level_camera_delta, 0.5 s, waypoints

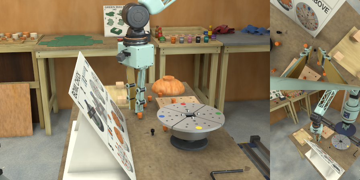R 0 467 1137, 0 100 0, -59 0 80, 27. Base. Camera 507, 0 34 94, 100 1 0

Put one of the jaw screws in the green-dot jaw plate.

R500494500500500500473 B500500500
